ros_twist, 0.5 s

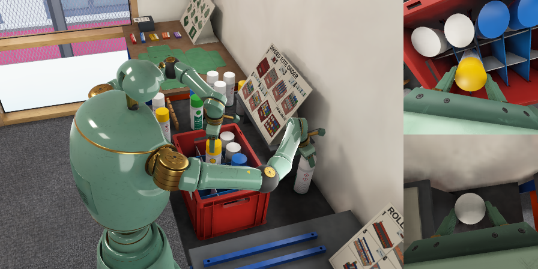R 700 -317 193, 40 -12 -91, -28 -96 0, 63. L 401 -62 248, 0 -1 -100, -76 -65 1, 63. Base. Camera -332 -957 1264, 46 61 -64, 80 -60 1

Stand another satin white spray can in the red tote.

right_twist: {linear: {x: 0.000, y: 0.000, z: 0.000}, angular: {x: 0.00, y: 0.00, z: 0.00}}
right_gripper: {position: 0.053}
left_twist: {linear: {x: -0.001, y: -0.001, z: -0.085}, angular: {x: 0.00, y: 0.00, z: 0.00}}
left_gripper: {position: 0.053}
cmd_vel: {linear: {x: 0.000, y: 0.000}, angular: {z: 0.000}}
